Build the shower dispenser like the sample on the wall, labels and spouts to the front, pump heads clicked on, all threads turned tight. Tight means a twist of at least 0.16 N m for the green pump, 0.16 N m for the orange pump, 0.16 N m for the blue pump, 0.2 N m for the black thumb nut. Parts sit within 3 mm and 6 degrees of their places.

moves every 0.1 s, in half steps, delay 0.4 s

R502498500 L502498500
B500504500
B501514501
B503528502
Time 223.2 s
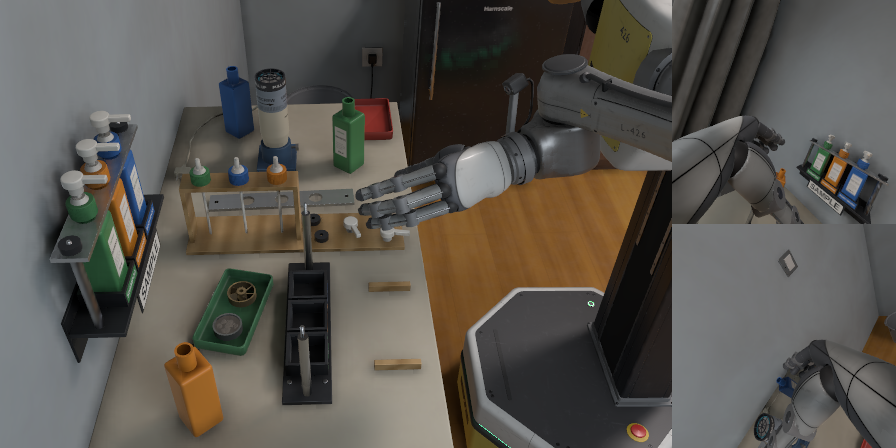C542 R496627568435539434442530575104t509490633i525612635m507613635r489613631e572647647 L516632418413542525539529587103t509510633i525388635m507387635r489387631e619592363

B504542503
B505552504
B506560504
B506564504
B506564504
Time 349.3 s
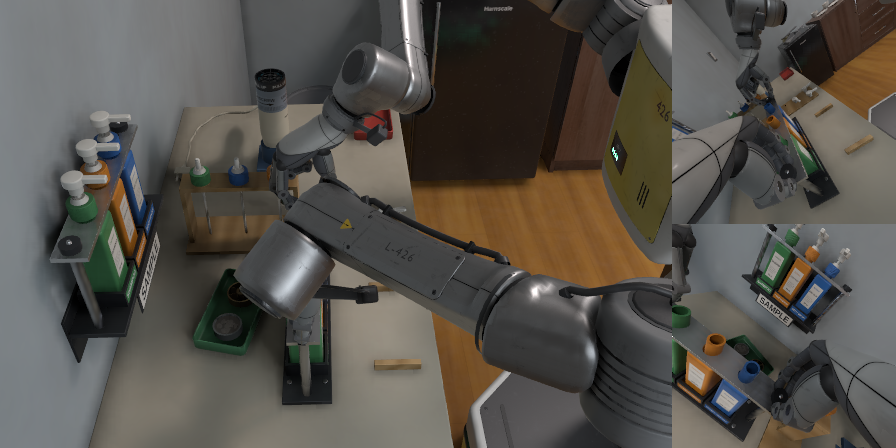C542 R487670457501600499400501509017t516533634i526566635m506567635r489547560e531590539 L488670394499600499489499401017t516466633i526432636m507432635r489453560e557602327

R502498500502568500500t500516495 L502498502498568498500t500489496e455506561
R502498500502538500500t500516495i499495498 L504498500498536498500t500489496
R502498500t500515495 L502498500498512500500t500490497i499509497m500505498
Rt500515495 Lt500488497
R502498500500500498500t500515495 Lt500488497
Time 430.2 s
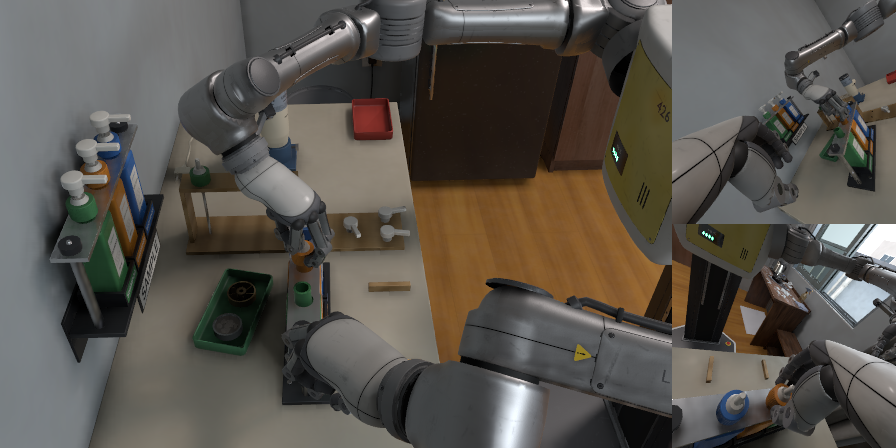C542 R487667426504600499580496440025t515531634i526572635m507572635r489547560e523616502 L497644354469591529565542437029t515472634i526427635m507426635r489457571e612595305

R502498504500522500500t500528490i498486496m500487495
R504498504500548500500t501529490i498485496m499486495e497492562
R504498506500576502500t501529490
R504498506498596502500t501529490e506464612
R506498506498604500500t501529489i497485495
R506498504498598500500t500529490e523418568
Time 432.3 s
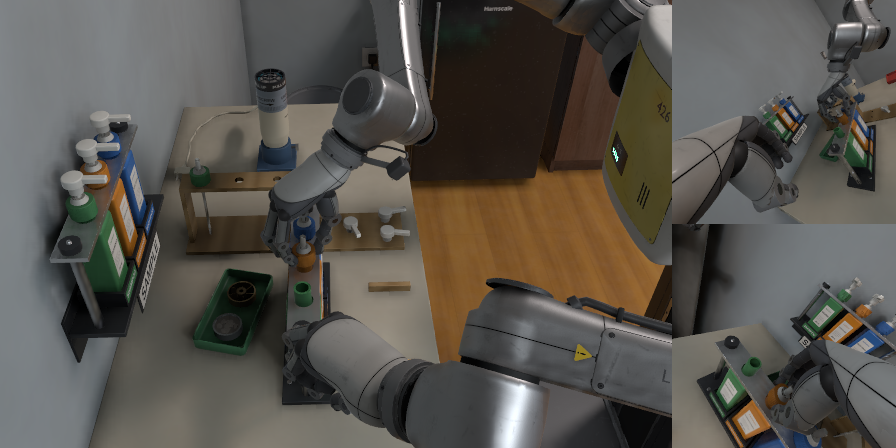C542 R488667426497600498402496480024t515531634i525572635m507572635r489547560e528587515 L498644353469591529566542437029t515472634i526427635m507426635r489457571e612595305

R504498500504574500500t500528490e519502410
R504498502502546500500t500528490
R504498502502520500500t499528490i497485495m499487495
Rt499527491
Rt499527491i498486496
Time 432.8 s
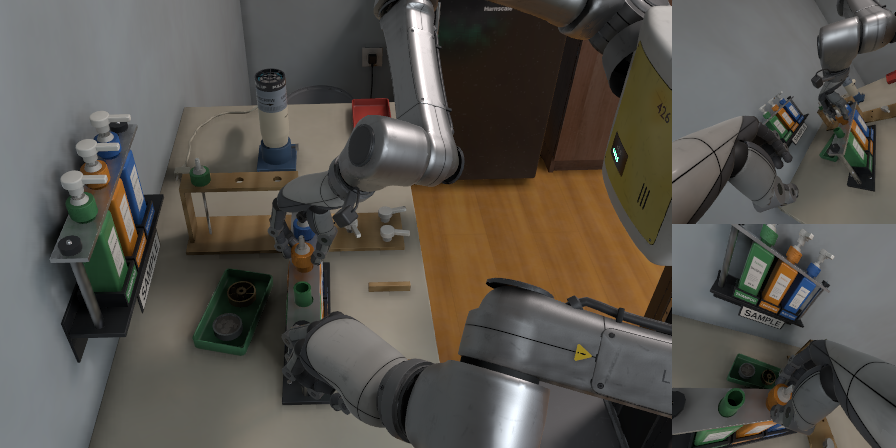C542 R488667426497600501421497561024t515531634i526571635m507572635r489547560e531587490 L498644353469591529565542437029t515472634i526427635m507426635r489457571e612595305

Rt499527491
Rt499524492i498487496m500489496
R502498502500494500500t499511497i499494498m500495498
R502498502500486500500t500499500i499500500m499500500
R502498504500468500500i500501500m500501500
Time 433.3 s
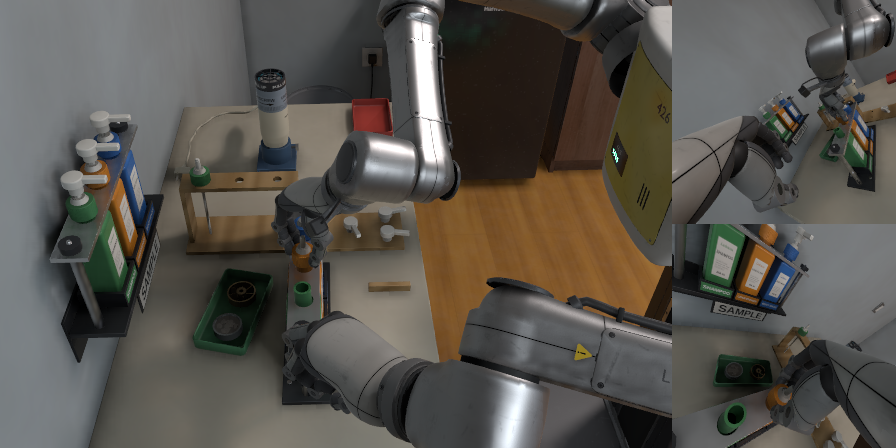C542 R488667426497600502431496572024t515531634i526571635m507571635r489547560e532587487 L498644354469591529565542437029t515472634i526427635m507426635r489457571e612595305

R502498504500448500500
R502498504498422500500t500500499i500501500m501501500e489488570
R502498504498402500500t500499500i500501500m500502500
R502498506498388500500t499495500i500504500m500505500r500499502e488502612
R502500506498384498500t499494500i500504500m500505500r500498505
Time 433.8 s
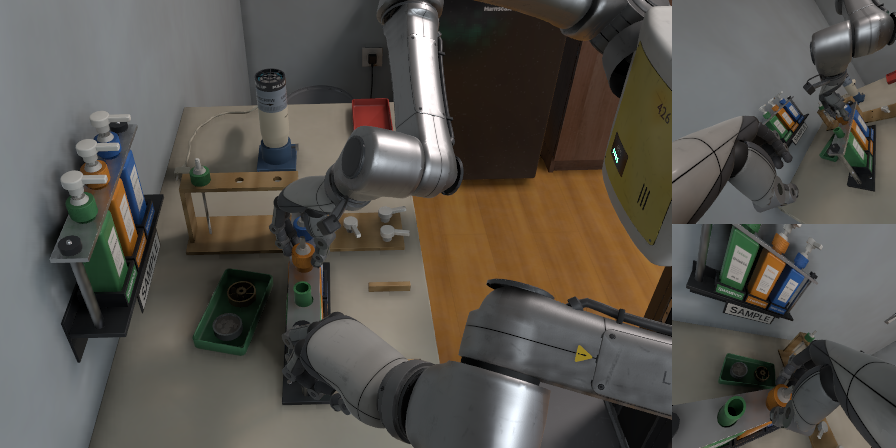C542 R488667426497600502417496555028t515528634i526573635m507573635r489547560e531586493 L498644353469591529565542437029t515472634i526427635m507426635r489457571e612595305

R502498504498384498500t499497500m500502500r500499506e494522608
R500498504498384500500i499500500r500499506
R500496504498400500500t500501500i500499500r500499505e505502556
R500498504498422500500r500498504e512478518
R502496502498436498500r500499503
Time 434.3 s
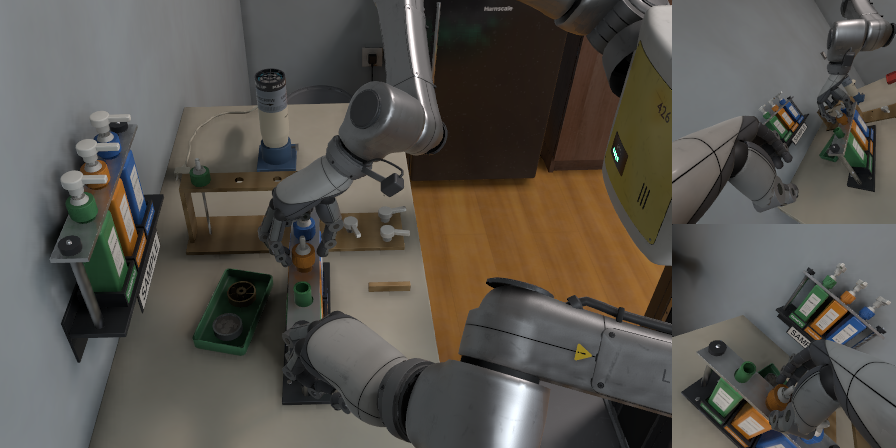C542 R488667426498600499411498454038t514523634i526578635m507578635r489545566e529586519 L498644354469591529565542437029t515472634i526427635m507426635r489457571e612595305

R500496502498440498500
R498494500498442500500e492516498
R498496500498442502500
R502500504500440500500
R502500506500434500500
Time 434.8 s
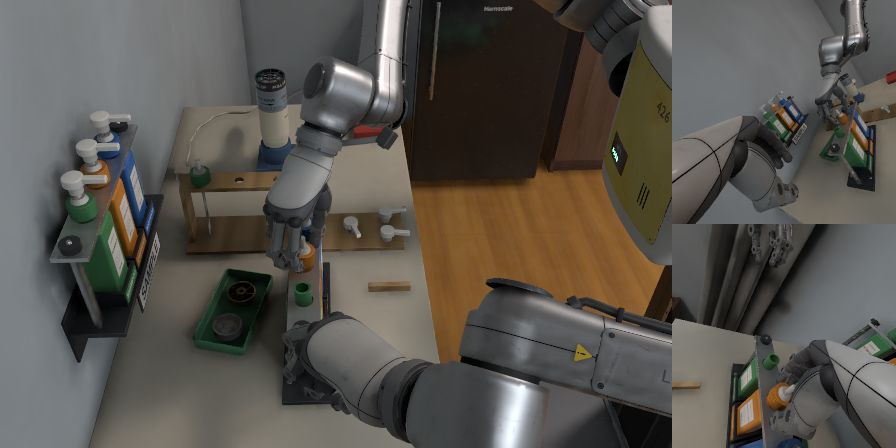C542 R488667426499600498458498409037t514524634i526577635m507578635r489544571e532581525 L498644353469591529565542437029t515472634i526427635m507426635r489457571e613595305

R504498502502416500500
R504498502502398500500
R504498500502386498500e480582392
R502500502502384498500
R502498500502382500500
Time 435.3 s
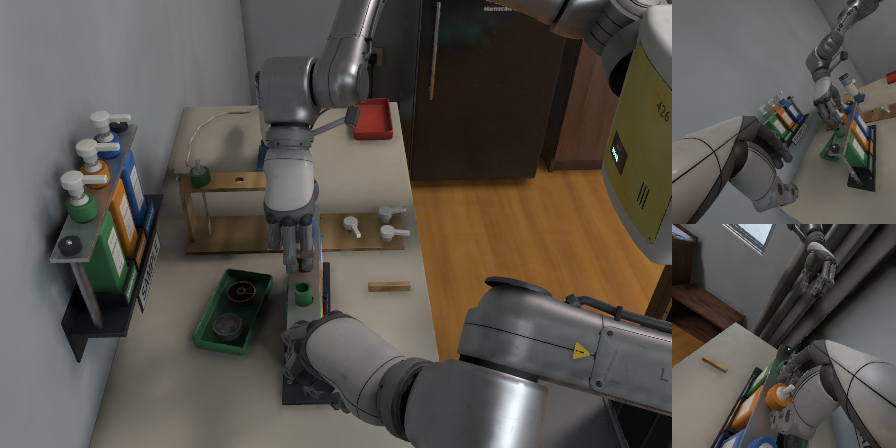C542 R487667426500600498520498402037t514524634i526577635m507577635r489544571e525603527 L498644354469591529566542437029t515472634i526427635m507426635r489457571e612595305

R504500502502388500500e525510316
R506496502504414500500
R506492504504444502500
R506494506504472502500
hold
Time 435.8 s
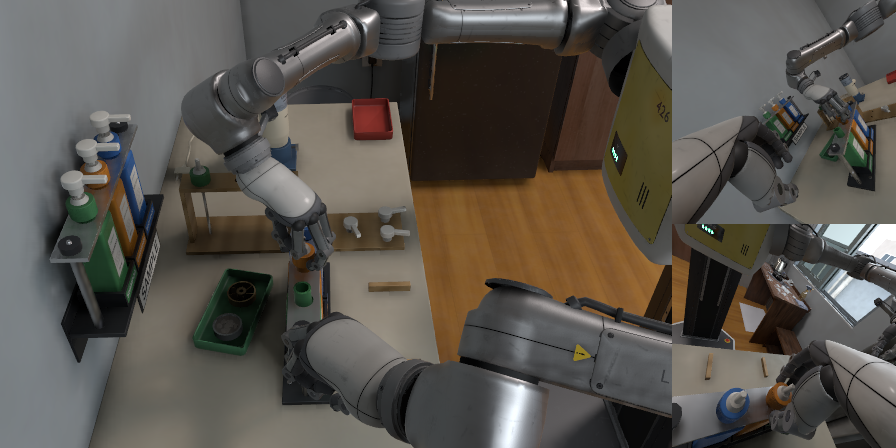C542 R487667426502600497590497456037t514524634i526577635m507577635r489544571e524616495 L497644353469591529566542437029t515472634i526427635m507426635r489457571e613595305

hold
hold
hold
hold
R506498504
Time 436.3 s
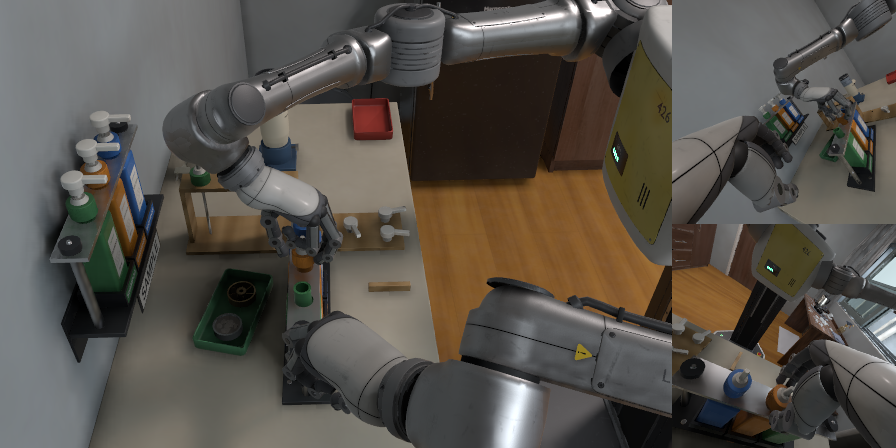C542 R487667426503600499598497481037t514524634i526577635m507577635r489544571e527615481 L498644354469591529565542437029t515472634i526427635m507426635r489457571e612595305

R508498504
hold
hold
hold
R506498504500502500500t500503500i500497500m500497500
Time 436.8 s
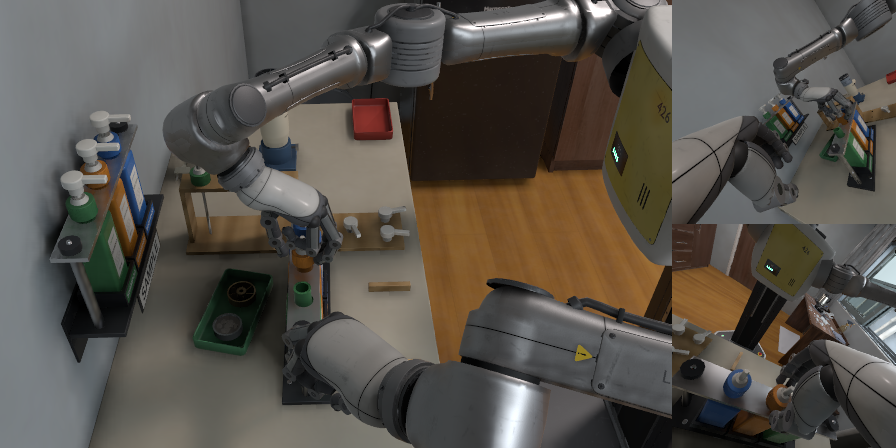C542 R487667426502600500598498481037t514524634i526577635m507577635r489544571e527615481 L498644353469591529565542437029t515472634i526427635m507426635r489457571e613595305

R506498504500506502500t501504500i500495500m500495500
R506498504500510502500t501504500m500495500
R504498504500516500500t501504500i500495500m500495500
R504498504500532500500t500499500i499500500m500499500
R504498504500550500500t501511498i499495499m500495498r500500499e485502574
R504498506498576500500t502523493i498490497m500490496r500500497
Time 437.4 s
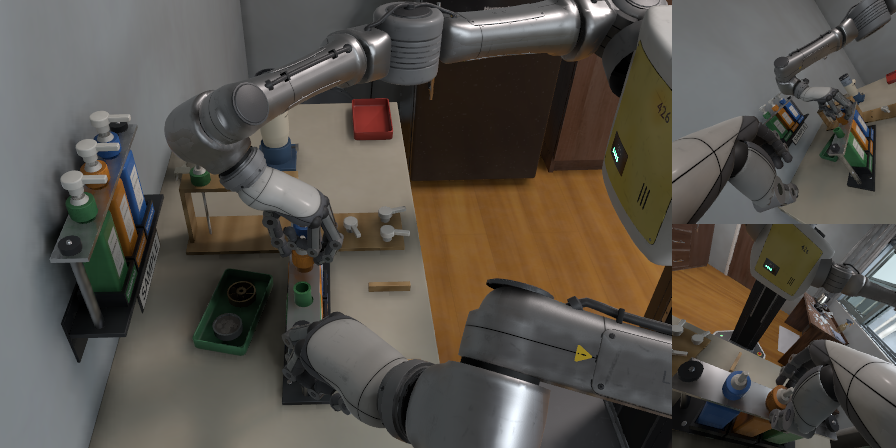C542 R488666426502600500598498478030t515527634i526573635m507574635r489544571e526615485 L498644353469591529565542437029t515472634i526427635m507426635r489457571e612595305

R504498506498598502500t503530489i498486495m499486494e486488638
R504498506498610500500t502528490i498486495r500500497e496470636
R506498504498612500500t502528490i498484495m499485494r500500497
R504498502496608500500t502528490r500500497e519430592
R504498502498604502500t502528490r500501497
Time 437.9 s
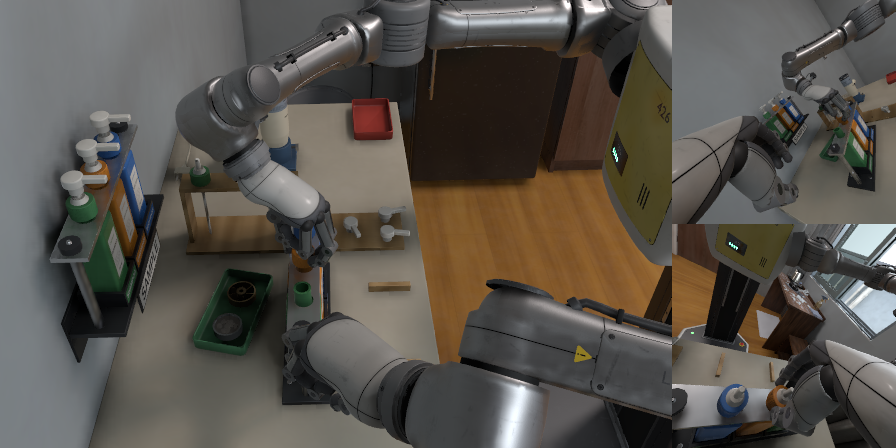C542 R488667426501600500578499438025t515530634i525571635m507572635r489544569e522614508 L497644353469591529565542437029t515472634i526427635m507426635r489457571e612595305

R504498502498588502500t502529490m500486495r500501497
R506498502498570502500t502529490r500501497
R504498502498560502500t502529490r500501497e537392461
R502498504498556502500t502528490e535406452
R506498504500558500500t502528490i498485496r500501498e512468484
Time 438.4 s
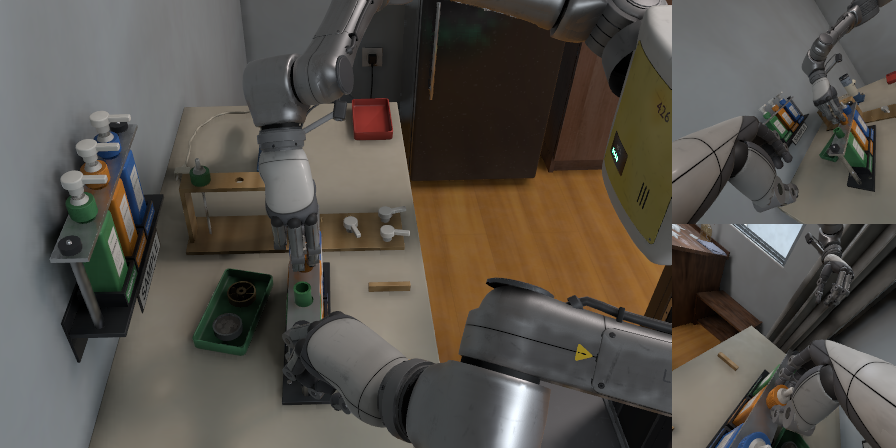C542 R488667426500600500495500400024t515530634i526570635m506571635r489544565e527593527 L498644354469591529565542437029t515472634i526427635m507426635r489457571e613595305

R506500504500564500500t502527491r500501499e486538520
R502500504498570502500t501526491i498486496m500487495
R502498504500580502500t501525491
R502498500502596502500t501523492i497487495m500488495
R502498500502608502500t501522493i497487496m500488496
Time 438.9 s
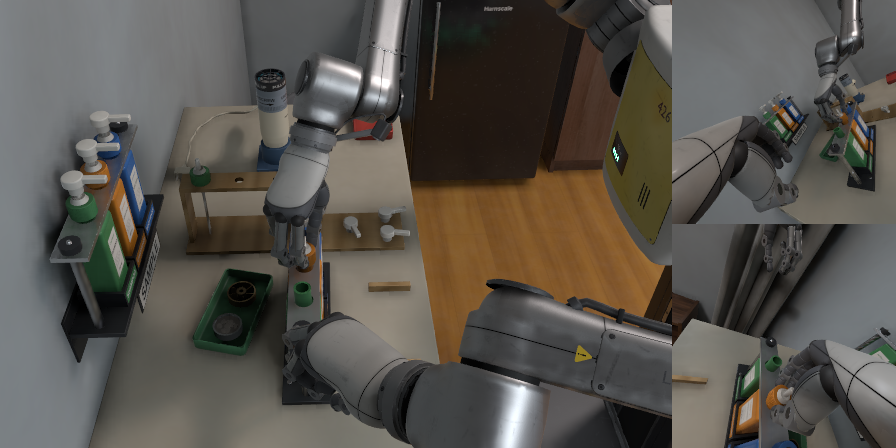C542 R488667426500600499440500420024t515531634i526570635m506571635r489546560e532580524 L498644353469591529565542437029t515472634i526427635m507426635r489457571e612595305

R502498502502612502500t501522493i498488496m500489496e501490396
R502498502502612500500t501523492
R502498500502612500500t501524492m499488495e512498378
R502498502502600502500t501524492
R504498502504578502500t501524492
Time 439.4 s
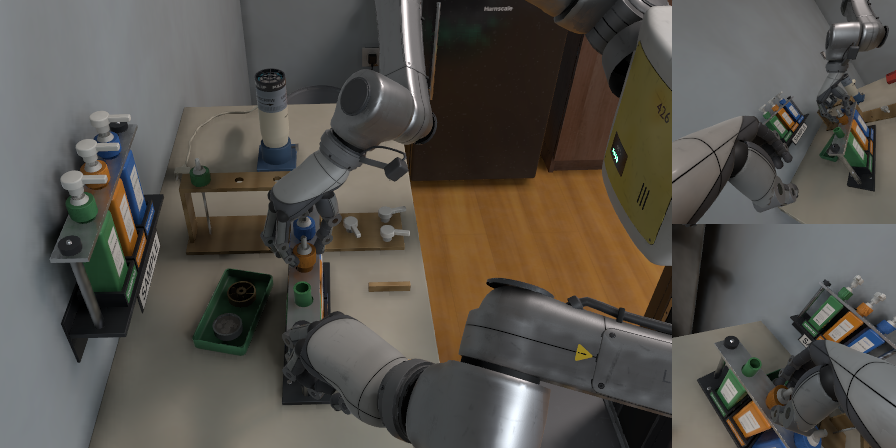C542 R488667426499600499402499483024t515530634i526570635m507571635r489546560e530583512 L498644353469591529566542437029t515472634i526427635m507426635r489457571e612595305

R504498502504550500500t501524492i498487496
Rt501525492
Rt501525491
R504498502500500500500t501525491i497487496
Rt501523493i497488497
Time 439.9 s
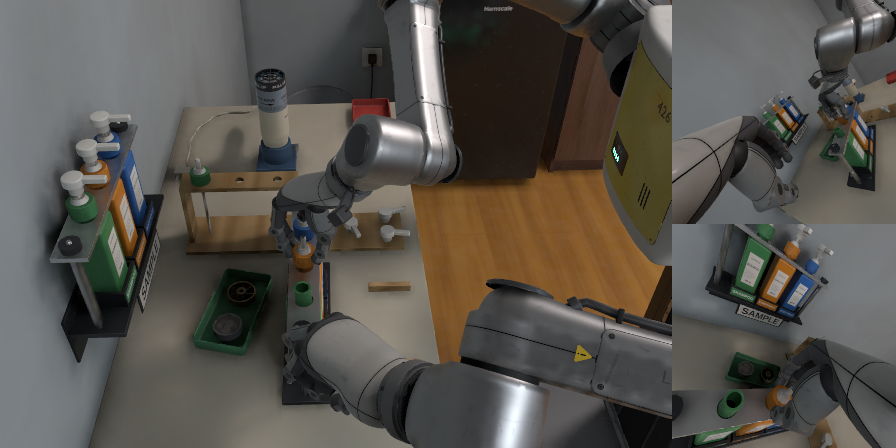C542 R488667426499600501423499564024t515530634i526570635m507571635r489546560e532584490 L498644353469591529566542437029t515472634i526427635m507426635r489457571e612595305

R502498502500496500500t500511497i499494498m500494498
R502498502500488500500t500499500i501500500m500499500
R502498504500470500500m500501500e498494520
R502498504500450500500i500501500
R502498504500426500500t500500499i500501500m500501500
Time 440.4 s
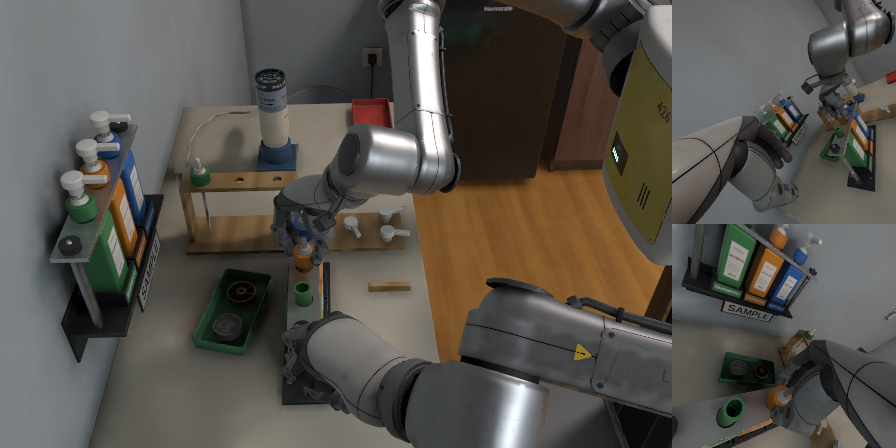C542 R488667426499600501424499565024t515530634i526570635m507571635r489546560e532584489 L497644354469591529565542437029t515472634i526427635m507426635r489457571e612595305

R502498504498404500500t500499500i500501500m500502500e487500592
R502498504498392500500t499496500i500504500m500505500r500499501
R502498504498388500500i499504500r500498505e490514610
R502498504498388498500r500497507
R502498504498386498500r500498507
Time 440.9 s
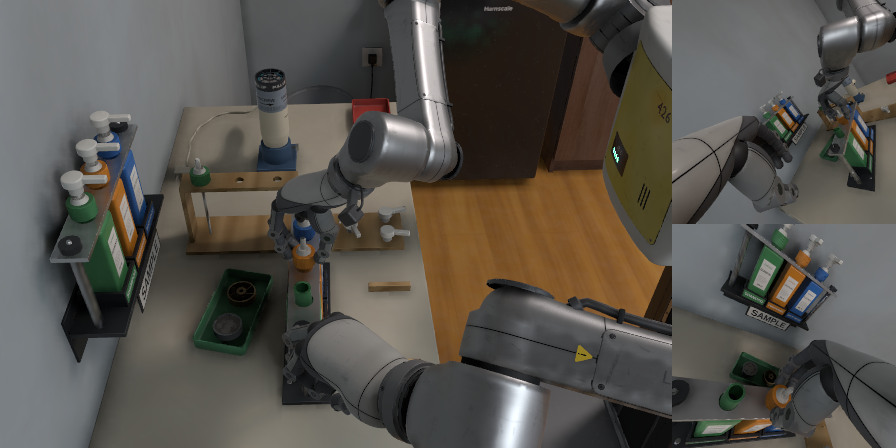C542 R488667426498600501402498518029t515527633i527573636m507573635r489546560e531582503 L498644354469591529565542437029t515472634i526427635m507426635r489457571e612595305

R502498504498400500500r500500505e503504552
R500498504496422500500r500500504e510480514
R502496502496438498500
R500494502498442498500
R498496502498442500500e490522498
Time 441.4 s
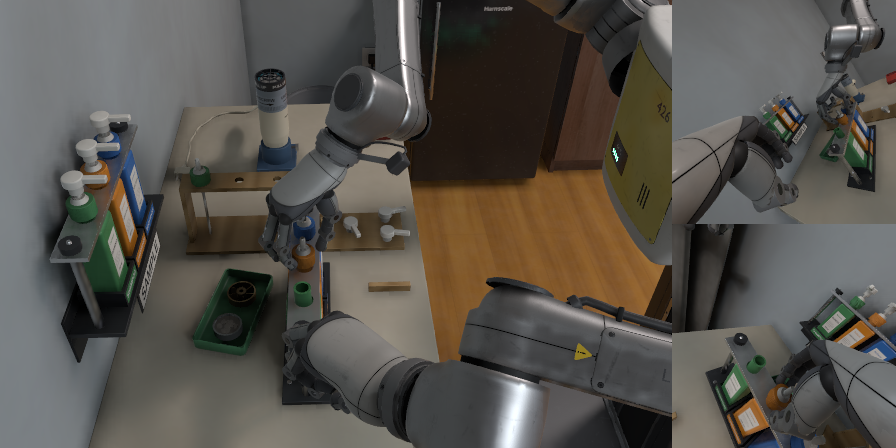C542 R488667426499600501424500435037t514524634i526577636m507577635r489543568e530584525 L498644354469591529565542437029t515472634i526427635m507426635r489457571e612595305

R500498500498438502500
R502500504500434500500
R502498506502426500500
R504498504500410498500e467610464
R504498500500394498500
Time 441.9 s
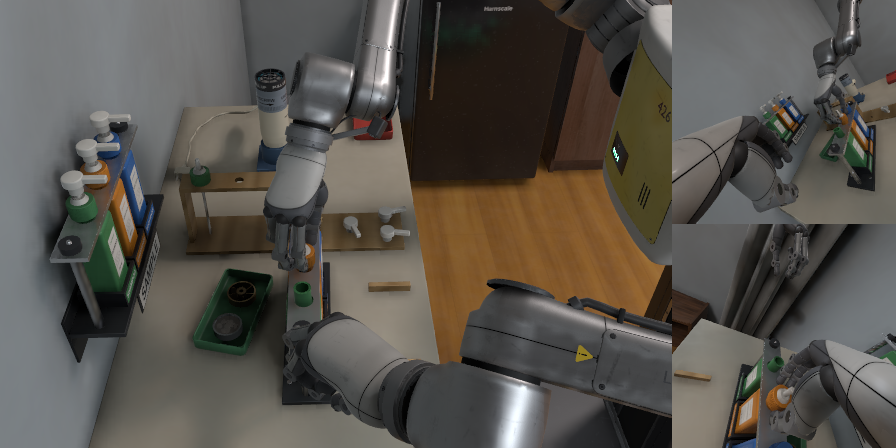C542 R488667426499600498477498403037t514524634i526577636m507577635r489543571e530586526 L498644353469591529565542437029t515472634i526427635m507426635r489457571e612595305

R504498500500388498500
R504500502502386500500e494550360
R504500502502386500500
R506500502502398500500
R506500502504424500500
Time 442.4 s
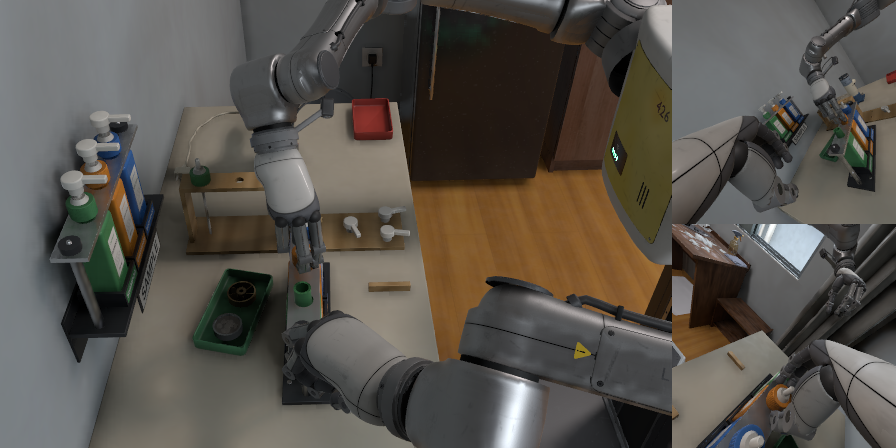C542 R488667426501600498555498417037t514524634i526577636m507577635r489543571e522611516 L498644353469591529566542437029t515472634i526427635m507426635r489457571e613595305

R504498504504454502500
R504498506504478502500
hold
hold
hold
